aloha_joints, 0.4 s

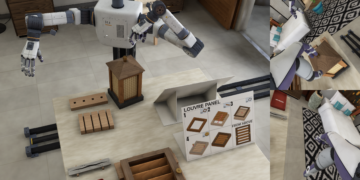R joints 106 42 -75 76 -105 86 -148, 668 -272 1132, 0 0 -100, 100 0 0, 96, tips 15 -12 123, 21 106 124, 4 106 125, -13 107 122, -28 104 102. L joints 85 57 -28 126 113 -100 18, 343 193 1149, 4 -1 -100, -53 85 -3, 49, tips 15 -15 124, 24 -79 125, 6 -80 125, -10 -40 66, -21 -39 60. Torso joints 602. Base. Camera 1735 462 2125, -71 -14 -69, -21 98 2
[1.489, 0.997, -0.484, 2.207, 1.978, -1.745, 0.321, 0.51, 0.015, -0.015, 0.124, 0.024, -0.079, 0.125, 0.006, -0.080, 0.125, -0.010, -0.040, 0.066, -0.021, -0.039, 0.060, 1.846, 0.739, -1.316, 1.321, -1.833, 1.503, -2.584, 1.00, 0.015, -0.012, 0.123, 0.021, 0.106, 0.124, 0.004, 0.106, 0.125, -0.013, 0.107, 0.122, -0.028, 0.104, 0.102, 0.602, 0.000, 0.000, 0.000]

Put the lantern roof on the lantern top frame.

[1.489, 1.009, -0.473, 2.209, 1.996, -1.752, 0.320, 0.52, 0.015, -0.015, 0.124, 0.024, -0.080, 0.125, 0.006, -0.080, 0.125, -0.010, -0.040, 0.065, -0.021, -0.039, 0.060, 1.847, 0.739, -1.316, 1.323, -1.833, 1.504, -2.583, 1.00, 0.015, -0.012, 0.123, 0.021, 0.106, 0.124, 0.004, 0.106, 0.125, -0.013, 0.107, 0.122, -0.028, 0.104, 0.102, 0.602, 0.000, 0.000, 0.000]
